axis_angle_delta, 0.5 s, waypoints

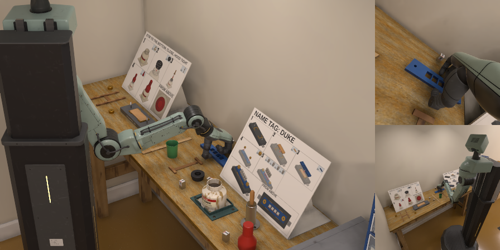R 262 -579 3, 0 0 -100, 50 -86 0, 31, tips 21 22 131, 21 91 132, 8 52 89, -13 48 80. Base. Camera -1758 -462 1366, 86 0 -52, 0 -100 0

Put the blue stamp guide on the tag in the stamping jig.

position: 0.1 0.0 -0.6; rotation: -0.85 -0.51 0.14 0.2; gripper: 2.8; thumb: 0.1 0.3 -0.2; index: 0.1 -0.4 -0.2; middle: 0.0 0.0 0.0; ring: 0.0 0.0 0.0
base: 0.0 0.0 0.0
